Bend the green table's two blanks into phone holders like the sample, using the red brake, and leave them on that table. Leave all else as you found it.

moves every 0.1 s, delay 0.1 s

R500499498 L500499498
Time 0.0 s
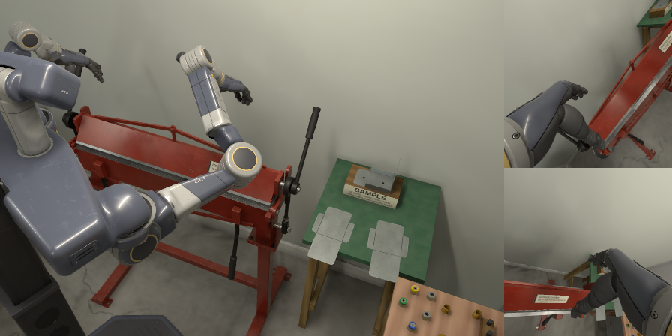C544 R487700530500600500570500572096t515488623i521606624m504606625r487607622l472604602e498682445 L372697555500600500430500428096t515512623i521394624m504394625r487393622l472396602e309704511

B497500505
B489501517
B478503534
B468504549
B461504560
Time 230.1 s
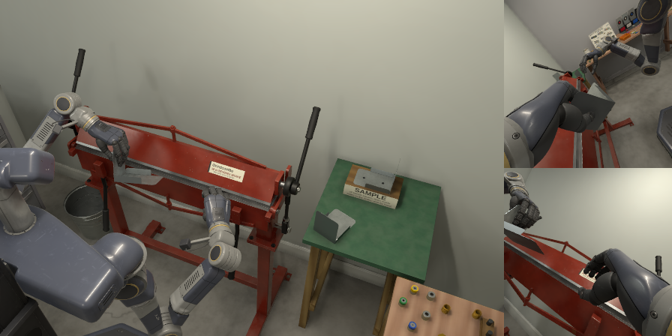C544 R470755481471561574504424564030t515524625i521569625m504569625r487570622l472572610e443802403 L399742513524595478410530532000t517459622i520448626m505451626r488454621l473452609e315754511

B502476489
Lt502474486i499517492m500502498r500501500 B503466485
L503499497500500500500 B504457481
R501500498500500500500 B505450478
Li497516492r501504498 B505445475
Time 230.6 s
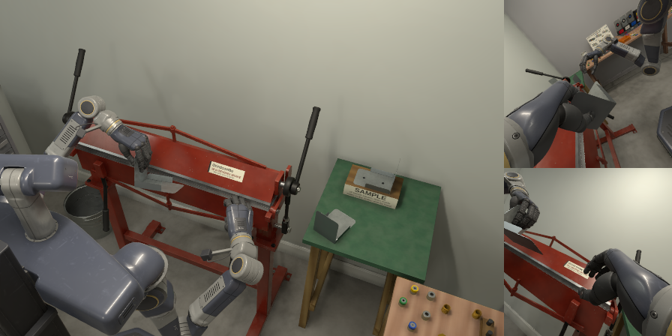C544 R494755469476561575508424564030t515524625i521569625m504569625r487570622l472572610e462802393 L425742505522595476412530537000t517459622i523448626m505450625r487453622l473452609e341754508

B506440473
B506436471
Li494515493m500502499l500501499 B506434470
B506433470
B506434470
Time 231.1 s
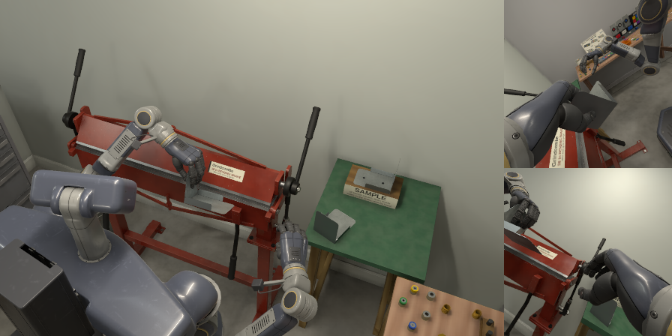C544 R534756443484561578515424563030t515524625i521569625m504569625r487570622l472572610e493802371 L469742486520595474417530547000t519459622i526448626m505450625r488453622l473452609e386754499

B506436471
B505440473
Lt499474486i494516492m500502500l502500500 B505445476
B505452479
Li496517492r501504498l500501500 B504460482
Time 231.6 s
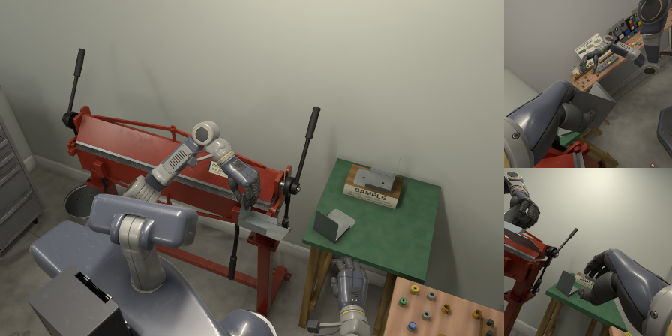C544 R567756416492561579521424561030t515524625i521569625m504569625r487570622l472572610e519802349 L508742465517595473422530555000t517457621i521447626m505450626r488453621l474452609e425754487

B503469485
Lt502476487i501519492l499500500 B502478490
B502487494
Lt502474486i502522490m500505498r500502499
hold
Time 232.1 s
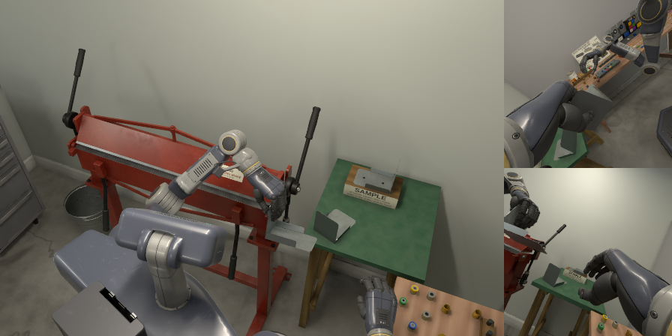C544 R578756406495561579523424560030t515524625i521569625m504569625r487570622l472572610e528802340 L520742457516595472424530557000t516457621i519447626m505450626r488454621l473452609e438754482

hold
Li499521491r501504498
hold
hold
hold
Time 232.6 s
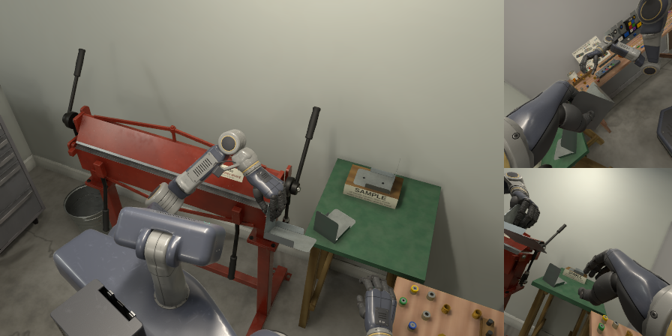C544 R578756406495561579523424560030t515524625i521569625m504569625r487570622l472572610e528802340 L519742458516595472424530557000t517458621i520448626m504450626r487454621l473452609e438754482

hold
L506501498501498500500
L516504497501496501500
L530507495502492502500
L542510494504489502500
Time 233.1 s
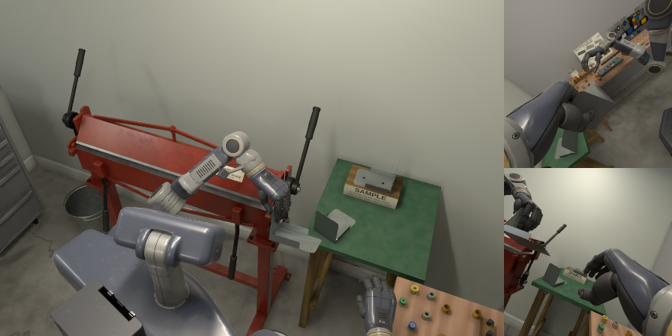C544 R577755407495561579523424561030t515524625i521569625m504569625r487570622l472572610e528802340 L527744457516595474419527553000t517458621i520448626m504450626r488454621l473452609e442753482

L548512493505487502500
L550512494504486502500e526487499
L549513496505485502500m500503499r501503499
L548514499506485502500
L546516501506485502500
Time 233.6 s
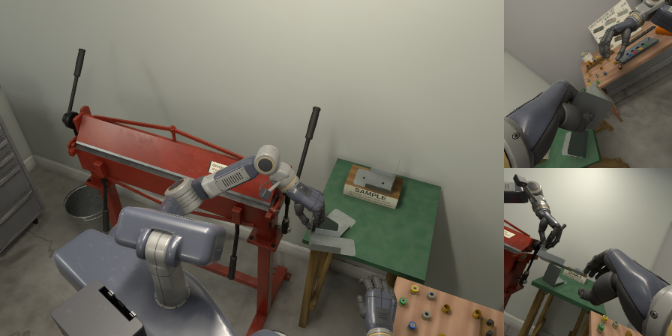C544 R578756406495561579523424560030t515524625i521569625m504569625r487570622l472572610e527802340 L554752456515598488407518532000t517458621i520448626m504450627r488453622l473452609e457747481

L544517504506485501500
L542518507507484500500
L540518510508484500500
L537519513509484500500e526489489
L536521515510484500500
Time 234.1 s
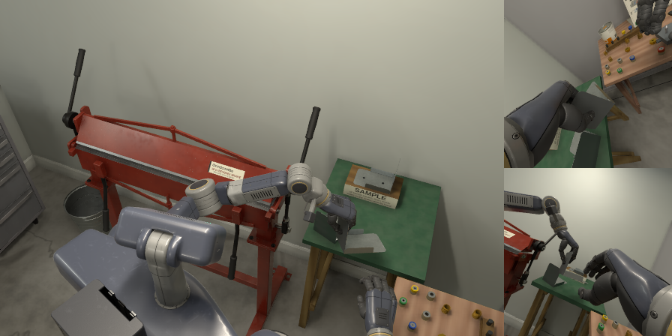C544 R578756406495561579523424560030t515524625i521569625m504569625r487570622l472572610e528802340 L577763461513599505401513507000t517458621i520448626m504450627r488453622l473452609e472742475

L534522518510484500500
L533522520510484500500
L531522521510484500500
L528521519509486500500
L521515514507489499500t500473485i499520491m500504498
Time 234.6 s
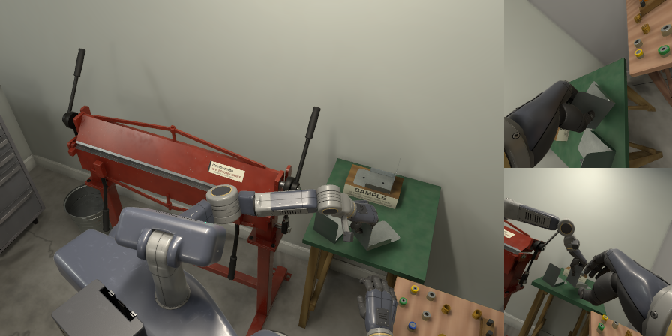C544 R578756406495561579523424560030t515524625i521569625m504569625r487570622l472572610e528802340 L594776472507597525403512481000t517458621i520448626m504450627r488453622l473452609e488739464

L513508509505493499500
L505503505503496499500
Li498518492r501504497
hold
hold
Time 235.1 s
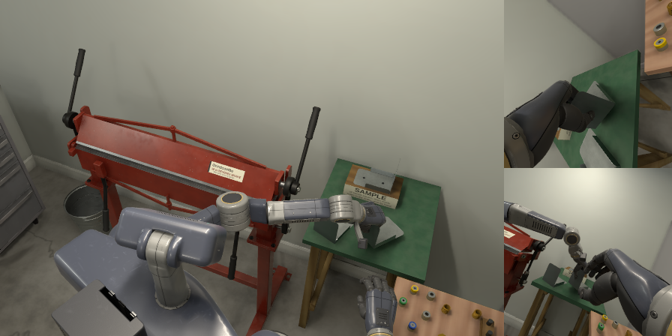C544 R578756406495561579523424560030t515524625i521569625m504569625r487570622l472572610e528802340 L598778475506595529404513474000t517457621i520448626m504450627r488453621l473452609e492739459

Li499520491r500503498
hold
L498498500
Li498518492
L498498500
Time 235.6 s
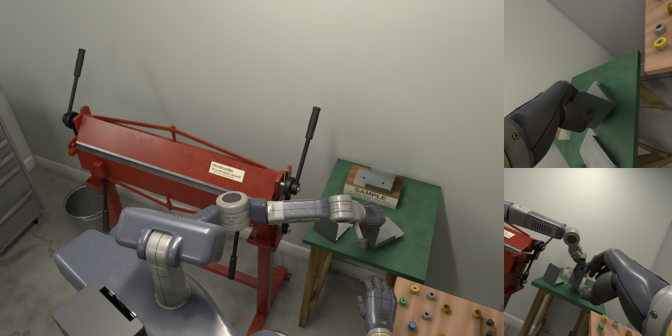C544 R578756406495561579523424560030t515524625i521569625m504569625r487570622l472572610e528802340 L598778475506595529404514474000t517458621i521448626m504450627r487452621l473452609e492739459

hold
Lt500473485i499520491r501503499
hold
L498499500
L498502500
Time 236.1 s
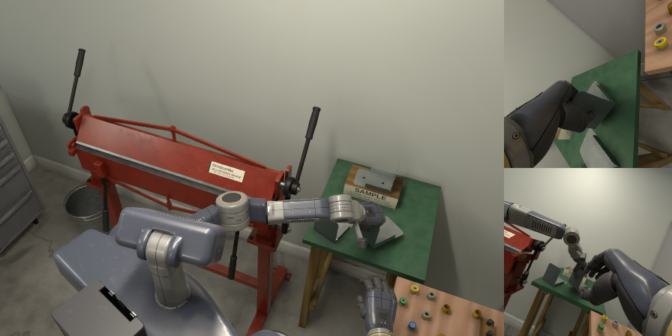C544 R578756406495561579523424560030t515524625i521569625m504569625r487570622l472572610e528802340 L598778475506595529404514474000t517457621i521448626m504450627r487452622l473452609e491739460

L499506500501499499500i498519492r501504498
L499510500501498499500
L499512500500498499500e500502499
L499511500500498499500
L499509500l499500500
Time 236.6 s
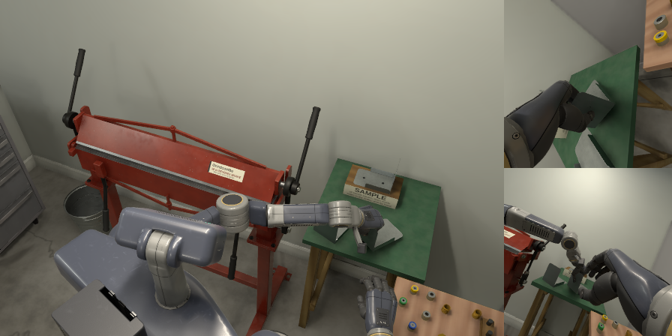C544 R578756406495561579523424560030t515524625i521569625m504569625r487570622l472572610e528802340 L598784475506595530405515472000t517458621i521448626m504450627r487452622l473452609e491741459

L498507499
L498504500
L499501500
L499500500l501501500
hold
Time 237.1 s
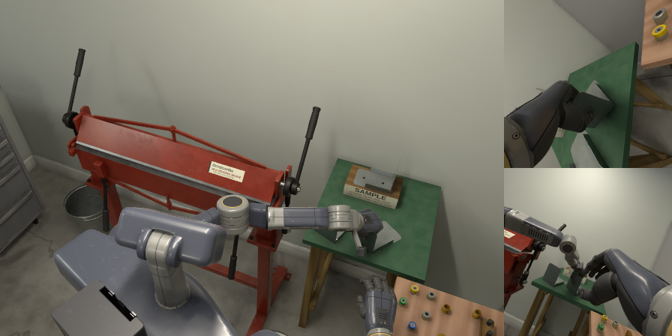C544 R578756406495561579523424560030t515524625i521569625m504569625r487570622l472572610e528802340 L598787475506595530405515471000t517458621i521448626m504450627r487452622l472452609e491742459

hold
Lt499480490i499514494m500503498r501503499
Lt499493497i500505498m500501499r500501500
Lt500501500i499499500m500499500r500499500l500499500
Lt500502500i499498500m500498500r500497500l500498500
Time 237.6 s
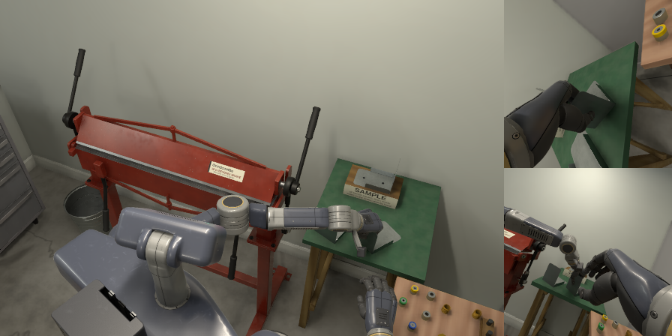C544 R578756406495561579523424560030t515524625i521569625m504569625r487570622l472572610e528802340 L598787475506595530405515471000t517459622i522446626m504449627r487452622l472452609e491742459

Lt500503500i499497500m500497500r500496500l499496500
Lt499504500i500496500m500496500r500496500l499495500
Lt499514501i499487499m501487499r500487500l499485501
Lt499514502r500482501l500485500
Lt499509502i500491499m500489499r501487500l501487500
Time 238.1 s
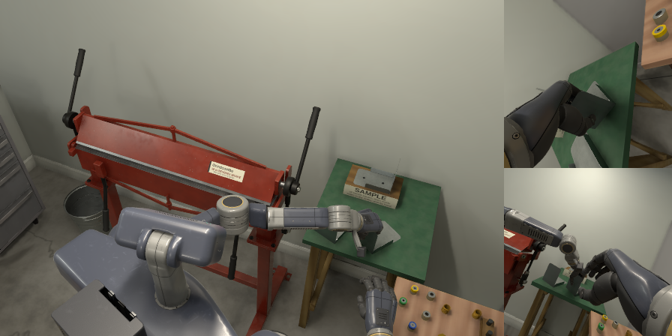C544 R578756406495561579523424560030t515524625i521569625m504569625r487570622l472572610e528802340 L598787475506595530405515471020t516471623i521435626m504437626r487437622l471437610e491742459

Ll501492500
hold
Ll500498500
L498498500
L498495500
L499491500
